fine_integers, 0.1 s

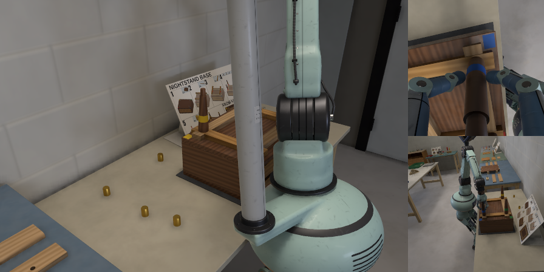R 284 -333 265, 0 -1 -100, -91 41 0, 35, tips 0 -26 146, 22 12 146, -21 13 147. Base. Camera -530 626 752, 73 -50 -47, -57 -82 -1
28445,-33311,26511,17012,-26396,83,3454,0,-2572,14552,2177,1245,14615,-2146,1285,14651,0,0,0

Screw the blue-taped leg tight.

28452,-33237,26530,23061,-21339,75,4172,0,-2821,14670,2503,1414,14615,-2551,1509,14606,1,-4,0
